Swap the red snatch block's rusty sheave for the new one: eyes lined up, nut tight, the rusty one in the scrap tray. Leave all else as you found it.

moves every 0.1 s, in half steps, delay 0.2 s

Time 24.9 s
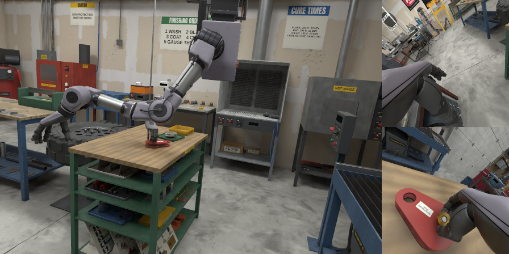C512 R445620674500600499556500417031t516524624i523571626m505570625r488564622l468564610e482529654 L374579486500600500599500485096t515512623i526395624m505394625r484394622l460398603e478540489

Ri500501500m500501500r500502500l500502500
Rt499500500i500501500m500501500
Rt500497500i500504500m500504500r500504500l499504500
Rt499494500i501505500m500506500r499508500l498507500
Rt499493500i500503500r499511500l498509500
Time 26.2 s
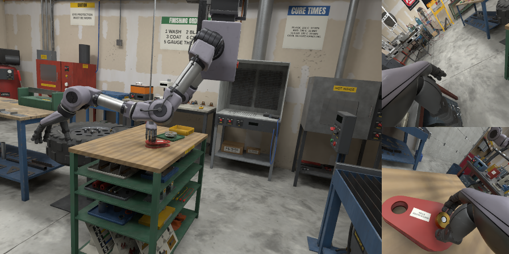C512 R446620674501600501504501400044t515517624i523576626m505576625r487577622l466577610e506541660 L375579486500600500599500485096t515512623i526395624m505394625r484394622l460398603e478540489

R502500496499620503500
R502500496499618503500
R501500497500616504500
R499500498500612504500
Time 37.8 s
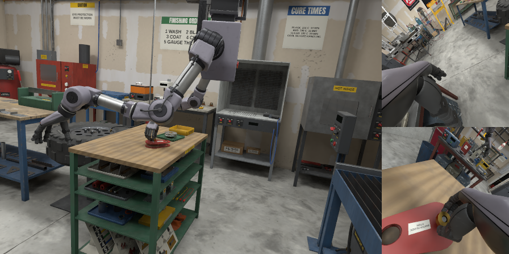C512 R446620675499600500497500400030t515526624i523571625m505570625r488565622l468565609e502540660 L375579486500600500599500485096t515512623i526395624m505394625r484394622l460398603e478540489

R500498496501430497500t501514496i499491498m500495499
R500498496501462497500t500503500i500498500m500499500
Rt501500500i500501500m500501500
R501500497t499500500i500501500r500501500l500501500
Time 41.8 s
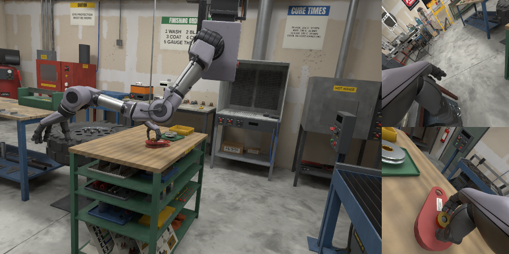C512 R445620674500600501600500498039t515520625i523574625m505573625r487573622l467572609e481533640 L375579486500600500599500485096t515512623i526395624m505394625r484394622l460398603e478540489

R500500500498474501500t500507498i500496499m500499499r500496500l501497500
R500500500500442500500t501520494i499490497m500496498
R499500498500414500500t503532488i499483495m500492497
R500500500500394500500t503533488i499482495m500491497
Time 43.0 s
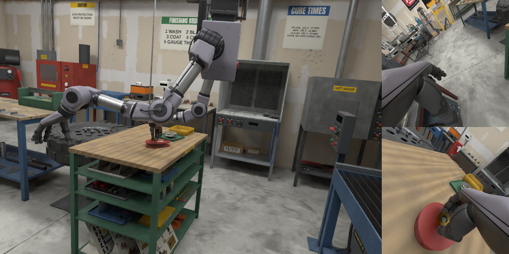C512 R446620674502600500481501598030t515526624i523571625m505570625r488565622l468566609e529554626 L375579486500600500599500485096t515512623i526395624m505394625r484394622l460398603e478540489

R500500500499386503500t501509498
R500500500497392502500t501512497i499492498
R500500500497392502500t501514497i499491498m500495499
R500500500498394501500t501515496m500495498
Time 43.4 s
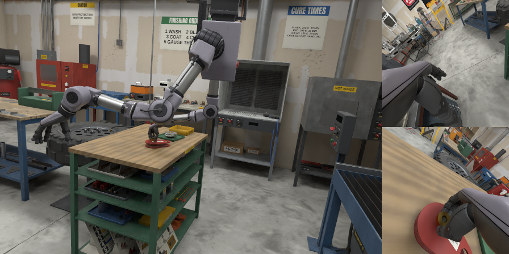C512 R446620674501600501413501550031t515525624i523571626m505570625r488565622l468566609e542553638 L375579486500600500599500485096t515512623i526395624m505394625r484394622l460398603e478540489

R499500498498392501500t502517496i499490498
R497500499496390500500m500494498
R497500499496386500500t502518495
R499500498497384499500
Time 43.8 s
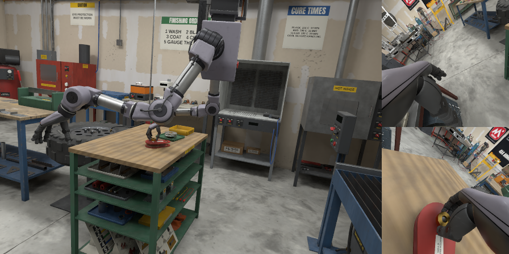C512 R446620674501600502404501472030t515525624i523571625m505570625r488565622l468566609e539548657 L375579486500600500599500485096t515512623i526395624m505394625r484394622l460398603e478540489

R499500498497384499500
R499500498496382498500
R499500498496384498500
R499500498498384497500
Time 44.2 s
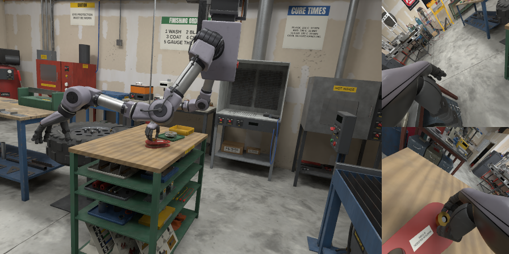C512 R446620674500600501459501409030t515525624i523571625m505570625r488565622l468566609e516543662 L375579486500600500599500485096t515512623i526395624m505394625r484394622l460398603e478540489

R499498498499390498500
R500494496499408498500
R500490496501436497500
R499486498501470497500
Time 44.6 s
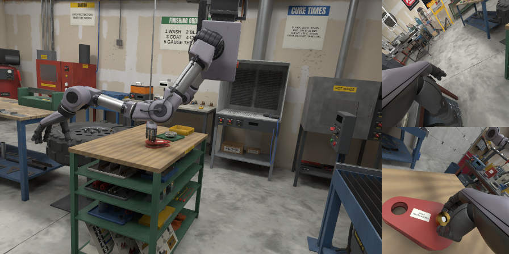C512 R445619674499600500539500408030t515525624i523571626m505570625r488565622l468566609e490534656 L374579486500600500599500485096t515512623i526395624m505394625r484394622l460398603e478540489

R501488497t502516495
hold
hold
Rt502519495i499488497
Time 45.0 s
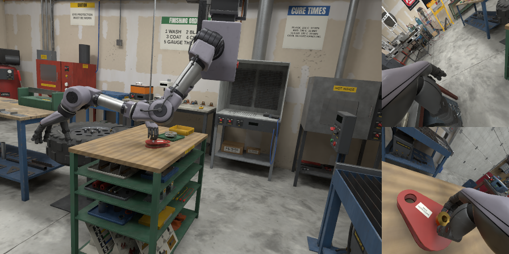C512 R445617674500600500557500418030t515525624i523571626m505570625r488565622l468566609e488534654 L375579486500600500599500485096t515512623i526395624m505394625r484394622l460398603e478540489

Rt502521494i499487497m500493498
R500496500t502522494
R500492500500502500500
R500488500500506500500t502521494
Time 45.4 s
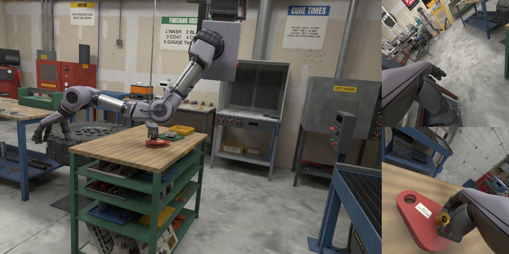C512 R445617674500600500557500418030t515525624i523570626m505569625r488565622l468566609e488534654 L375579486500600500599500485096t515512623i526395624m505394625r484394622l460398603e478540489

R500480500500512500500t502519495i499488497
R497474502500518500500t502517496m500494498
R491472501500528500500t502516496i499489497
R479480501499540498500t502516496i499490497
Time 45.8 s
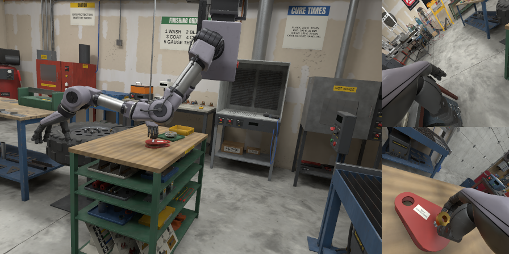C512 R445614674500600500551500414030t515525624i523571626m505570625r488565622l468566609e493536655 L375579486500600500599500485096t515512623i526395624m505394625r484394622l460398603e478540489

R466492502499554498500t502515496m500495498
R454502506500564500500t502516496
R448510504501574502500t502518495i499489497m500494498
R446514504501580502500t502521494i499488497m500493498
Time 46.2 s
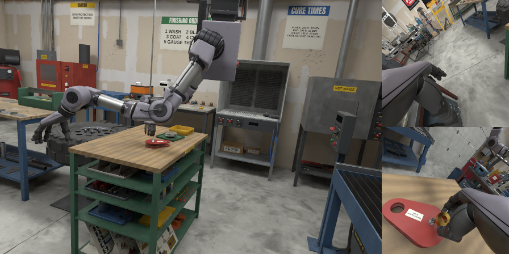C512 R440611674501600500520500402030t515525624i523571625m505570625r488565622l468566609e495536659 L375579486500600500599500485096t515512623i526395624m505394625r484394622l460398603e478540489

R443514503499580503500t502522494i499487497
R441512504499580503500
R443514503501578502500t503521494
R444514502501578502500t503520494
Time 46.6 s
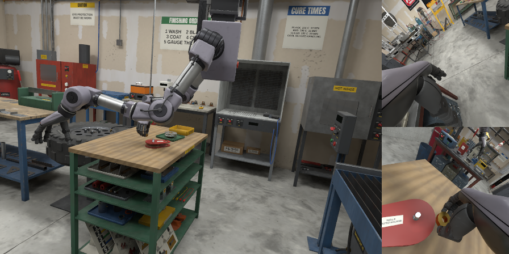C512 R428613675501600500462500407030t515526624i523571625m505570625r488565622l468566609e498537660 L375579486500600500599500485096t515512623i526395624m505394625r484394622l460398603e478540489

R442514501501580502500
R446516504501576502500t503519495i499488497
R450522503501568502500t503518495
R460532504503554501500
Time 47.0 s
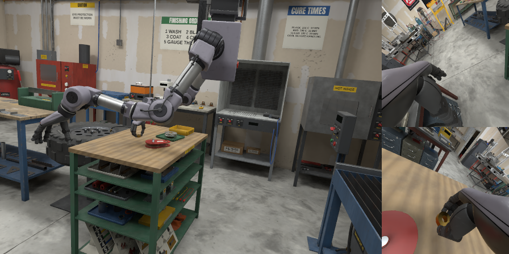C512 R415616676501600499417501444030t515526624i523571625m505570625r488565622l468566609e499540655 L375579486500600500599500485096t515512623i526395624m505394625r484394622l460398603e478540489

R472542501504536502500t502518495m500493498
R484544501504522502500
R493542500
R497532499
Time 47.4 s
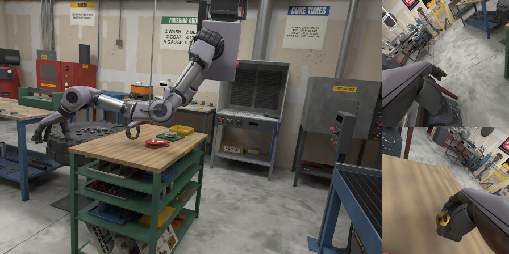C512 R408624676501600499403500477030t516526624i523571625m505570625r488565622l468566609e493539650 L375579486500600500599500485096t515512623i526395624m505394625r484394622l460398603e478540489

R500518500
hold
R500502500
hold
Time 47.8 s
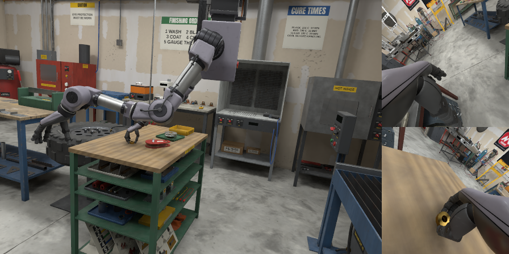C512 R407630676500600500402500479030t516526624i523571625m505570625r488565622l468566609e488535650 L375579486500600500599500485096t515512623i526395624m505394625r484394622l460398603e478540489

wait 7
R503502501
hold
hold
Rt501516496i499491498m500494498
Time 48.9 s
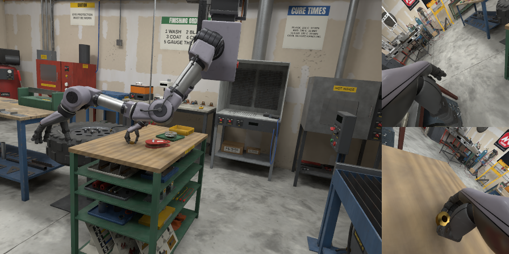C512 R407630676500600500402500479030t516526624i523571625m505570625r488565622l468566609e488535650 L375579486500600500599500485096t515512623i526395624m505394625r484394622l460398603e478540489

Rt500501501i501507499m500504499r500503500
Rt499472502i504536495m500527498r499517501l498510501
Rt497446490i505552485m500547491r496545494l494527497
Rt499446485i505549481m500552484r495553487l489549482
Rt501464483i503527485r496545482l490547474
Rt502483489i501512492m500515491l493530477
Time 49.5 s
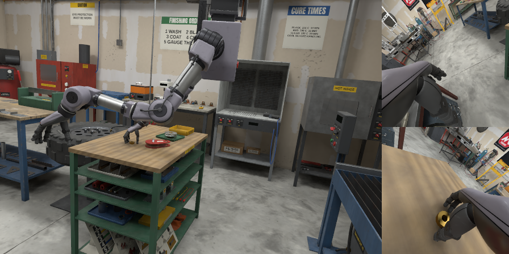C512 R408630676500600500402501479096t513488623i527613617m505605621r485596621l464585608e488535650 L375579486500600500599500485096t515512623i526395624m505394625r484394622l460398603e478540489

Rt501492493i501504496m500508493
Rm500505496r499506495l499504495
Ri500501499
R498494501t500501501i500497504m500496505r500497503l501496505
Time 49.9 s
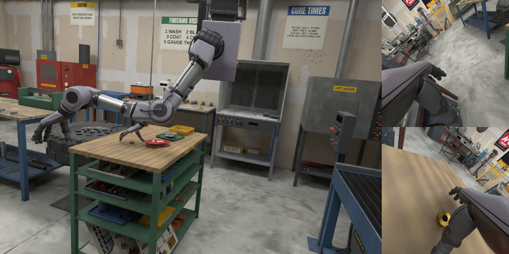C512 R408630676500600500402500479096t515463607i529632605m505631607r481629605l455624583e488535650 L375579486500600500599500485096t515512623i526395624m505394625r484394622l460398603e478540489

R500482500t500505503i499495505m500495505
R507468500500506500500t500505504i499494505m500495505l501495506
R519456500500516500500t500502502r500496504
R537454498498530501500t500505504i500496503m500497502
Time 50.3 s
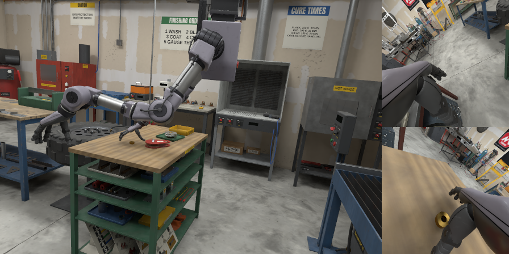C512 R408627676500600500402500480096t515465609i529628608m505629610r482628607l456620589e494539649 L374579486500600500599500485096t515512623i526395624m505394625r484394622l460398603e478540489

R557458497499550503500t500501500i500500501m500498501r500499501
R577468494499568503500t500501500i500499500r500499500l500501499
R590478493500578504500t500500499i500499501m500499501
R593484493503582505500
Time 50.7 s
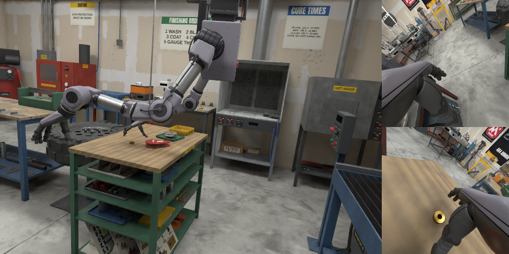C512 R417618676500600500400500508096t515469611i528625611m505626612r482625609l457618591e517550643 L375579486500600500599500485096t515512623i526395624m505394625r484394622l460398603e478540489

R596488494502586503500
R590488493502582503500
R581490494504572502500
R563492495503556501500
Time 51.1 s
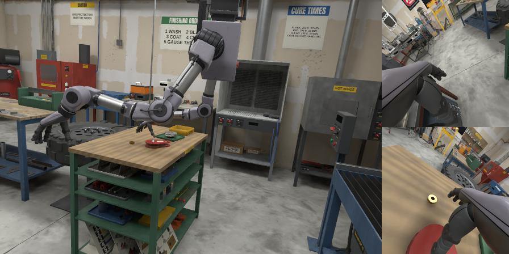C512 R437614675497600502424497564096t515469611i528624612m505625613r482624609l457618590e535554632 L375579486500600500599500485096t515512623i526395624m505394625r484394622l460398603e478540489

R543496497502540499500
R523498499502522499500
hold
R502500499502502499500
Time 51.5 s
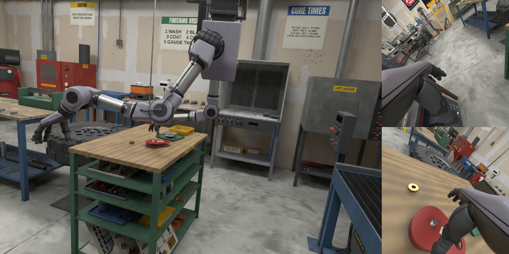C512 R449612674497600505453495588096t515470611i528624612m505625613r482624609l457618590e540554626 L375579486500600500599500485096t515512623i526395624m505394625r484394622l460398603e478540489

hold
hold
hold
hold
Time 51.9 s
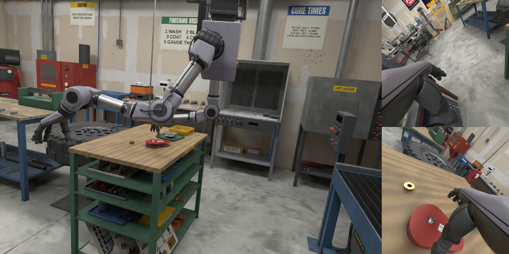C512 R450612674498600506454494589096t515470611i528624612m505625613r482624609l457618590e540554626 L375579486500600500599500485096t515512623i526395624m505394625r484394622l460398603e478540489

hold
R500512500
R500528500
R503546501
R503556501
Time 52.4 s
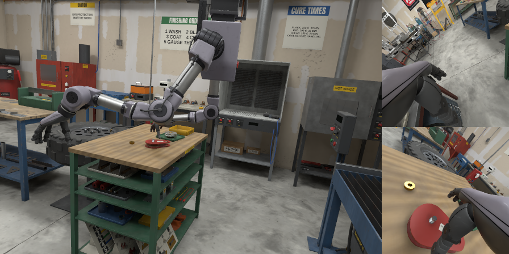C512 R450615674498600505454494589096t515470611i528624612m505625613r482624609l457618590e539554626 L375579486500600500599500485096t515512623i526395624m505394625r484394622l460398603e478540489

R502558499
R500548500
R500534500
R502520499
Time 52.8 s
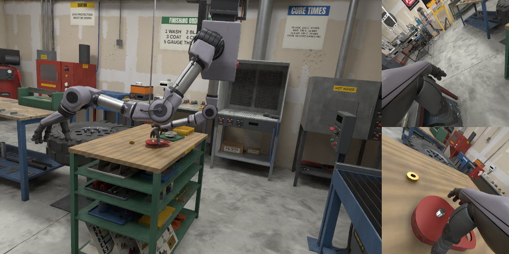C512 R450627674498600506454494589096t515470611i528624612m505625613r482624609l457618590e537555627 L375579486500600500599500485096t515512623i526395624m505394625r484394622l460398603e478540489

R502510499
hold
hold
Rt500500502i500498501m500498501r500499501l501498502
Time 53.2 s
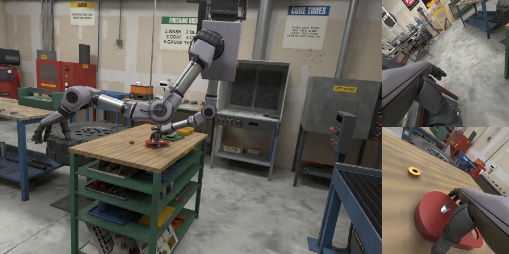C512 R450630674498600506454494589096t515470611i528624612m505625613r482624609l457618590e536555627 L375579486500600500599500485096t515512623i526395624m505394625r484394622l460398603e478540489

Rt500505505i499495504m500494504r500496504l501495505
Rt500509506i499492506m500491506r501493506l502492507
Rt500511506i499490507m500490507r501490507l502491507
Rt500509504i500499500m500489507r501489507l502491507
Rt500502502i500502498m500489506r501489507l502491506
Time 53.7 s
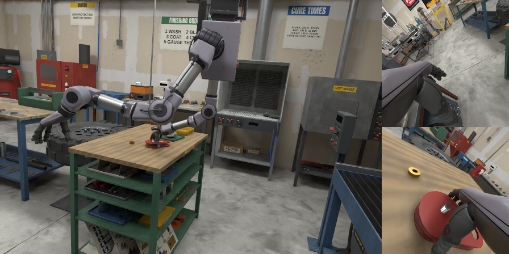C512 R450629674498600506454494589096t515475616i527619616m505618618r483619614l458611597e536555627 L375579486500600500599500485096t515512623i526395624m505394625r484394622l460398603e478540489

Rt500490494m500489504r501489505l502491505
Rm500489502r501489502l502491505
Rt500502501i500496502m500499500r500502499l499504498
Rt500522509i499489505m500498500
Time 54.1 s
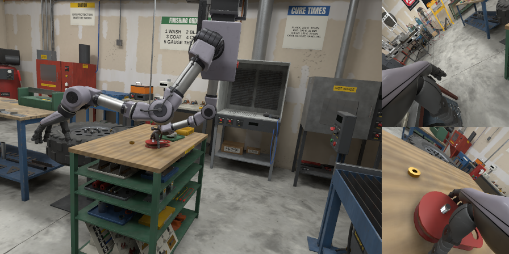C512 R450629674498600506454494589096t515474617i528620615m505607624r484606622l461600604e536555627 L375579486500600500599500485096t515512623i526395624m505394625r484394622l460398603e478540489

Rt500536511i499483507m500494501
Rt500535507i499483506m500491501r500497501
Rt501534501i499478507m500485501r500495501l500497502
Rt502530501i498476508m500484501
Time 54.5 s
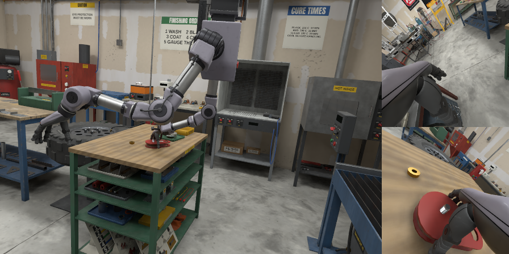C512 R450629675498600506455494589096t515492624i527615617m505604625r484609620l460604602e536554627 L375579486500600500599500485096t515512623i526395624m505394625r484394622l460398603e478540489

R501502497500498500500i498475508r500493502
Rt502526501i498476508r500494501
Rt502527501i498476507r500494501
hold
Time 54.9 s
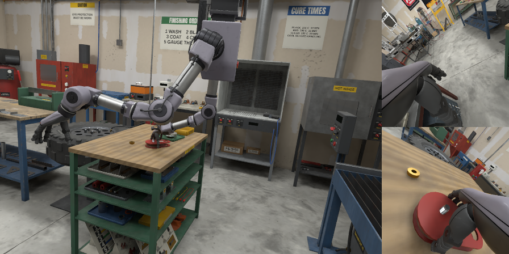C512 R450629675497600505454494589096t515496623i527614619m505602625r484602622l460601604e536555627 L375579486500600500599500485096t515512623i526395624m505394625r484394622l460398603e478540489

hold
R500500496
R500494496
R499484498
R497474499
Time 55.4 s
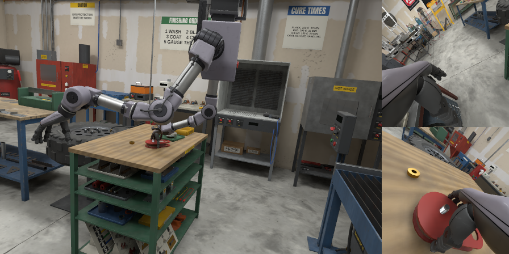C512 R450629675497600505454494589096t515495624i527615618m505603625r484602622l461601604e536555627 L375579486500600500599500485096t515512623i526395624m505394625r484394622l460398603e478540489

R498464501
R497458502
R497452507t500525501i499476507m500484501r500495501l500499501
R498446515
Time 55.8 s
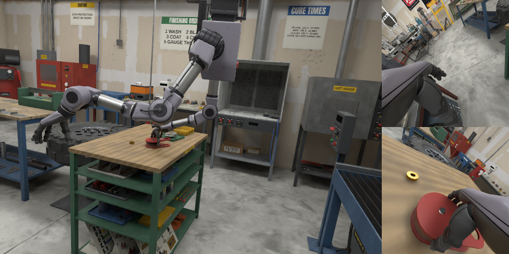C512 R450623675498600505454494589096t516497624i527615619m505603625r484602622l461601604e538555627 L375579486500600500599500485096t515512623i526395624m505394625r484394622l460398603e478540489

R497448537
R499452558t499527501i499477507l500499501
R497456573i499476507
R497464573i499476507
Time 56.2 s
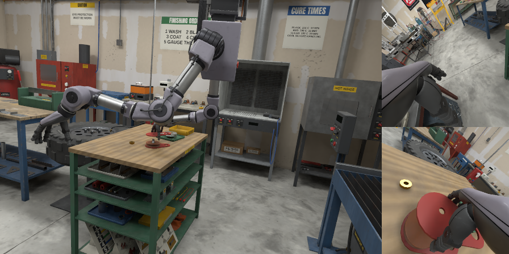C512 R450613682497600505454494589096t516495624i527615619m505603625r484602622l461599605e540554633 L375579486500600500599500485096t515512623i526395624m505394625r484394622l460398603e478540489

R498472560i499476507
R498482539i499476507l499502499
R497490518i499476507
Ri499477507
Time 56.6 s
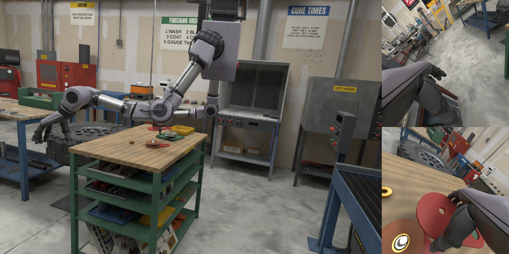C512 R450608694497600505454494588096t515494624i527615619m505603625r484602622l461599605e540552644 L375579486500600500599500485096t515512623i526395624m505394625r484394622l460398603e478540489

Ri499477507m500484501l500499501
Ri499477507
Ri499477507
Ri499478506l499501499
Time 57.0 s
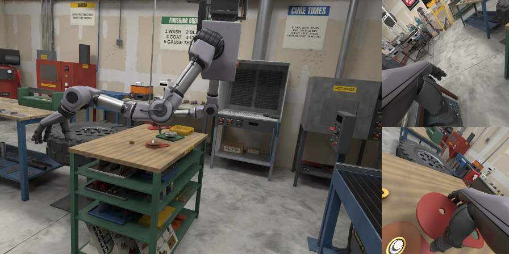C512 R450608695497600505454494589096t515496624i527614619m505603625r484601622l461600605e540552645 L375579486500600500599500485096t515512623i526395624m505394625r484394622l460398603e478540489

Ri499478506
Ri499479506l499502499
Ri499479506l499503499
Ri499479507r500495501
Ri499479507r500495501l500499501
R499494503i499478507r500495501l500498501
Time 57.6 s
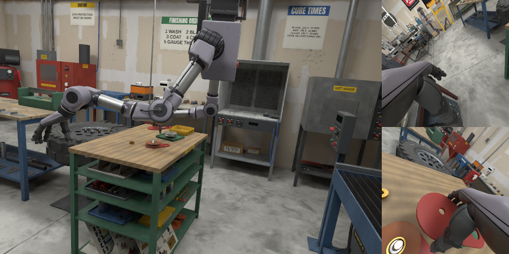C512 R450608695497600505454494589096t515494624i527615619m505603625r484602622l460602603e540552645 L375579486500600500599500485096t515512623i526395624m505394625r484394622l460398603e478540489

Ri499478507r500494501l500498501
Ri499479506r500495501l499500500
Rt501526501i499479506r500495501
Ri499479506r500496501
